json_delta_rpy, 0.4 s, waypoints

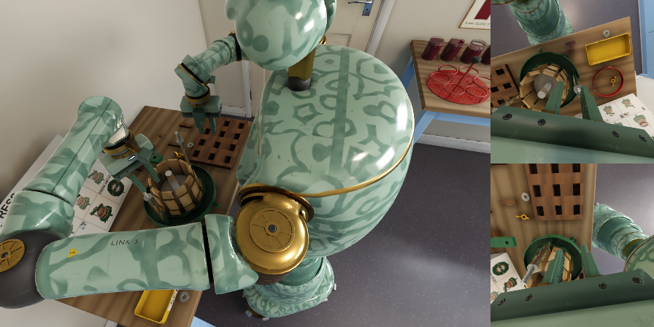R 330 -145 1051, 0 -1 -100, -98 -19 0, 30. L 393 104 1092, -15 8 -99, 49 87 0, 30. Base. Camera 25 366 1628, 21 -56 -80, -96 -27 -6

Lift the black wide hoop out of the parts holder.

{"right": {"position": {"x": 16.0, "y": 109.9, "z": -26.4}, "rotation": {"roll": 0.7, "pitch": -0.2, "yaw": -8.4}}, "left": {"position": {"x": -62.2, "y": 19.5, "z": -51.4}, "rotation": {"roll": -2.9, "pitch": -4.5, "yaw": -33.5}}, "base": {"forward": 0.1, "left": -0.1, "turn_left": 0.0}}
